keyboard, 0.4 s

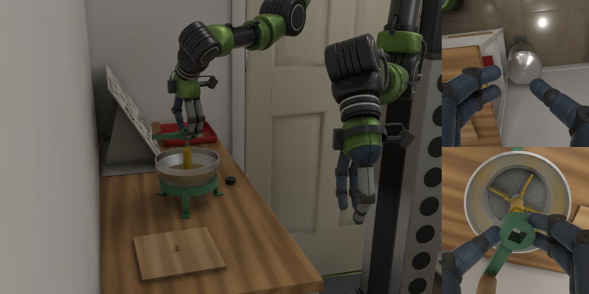R -89 373 1171, -1 100 1, 55 1 -84, 26, tips 0 -22 145, 12 21 146, -12 22 147. L 212 360 714, 0 100 0, 4 0 -100, 30, tips 0 24 146, 12 -23 147, -12 -23 147. Base. Camera 569, 0 34 94, 100 1 0

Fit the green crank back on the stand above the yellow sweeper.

R> f1 w1 x15 thumb 0 -6 3 index 0 5 2 middle 0 4 2
